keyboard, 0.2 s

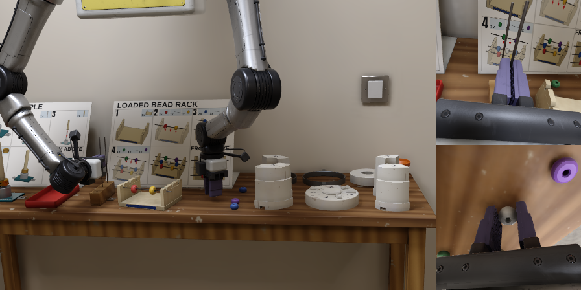R -33 490 1631, 0 100 0, 43 0 -90, 23. L -371 399 1682, 33 0 94, 94 1 -33, 2. Base. Camera 1379, -1 21 98, 100 4 0

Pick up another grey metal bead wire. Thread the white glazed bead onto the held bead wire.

R> a3 r42 w7 x5 L> d1 r27 w1 x2
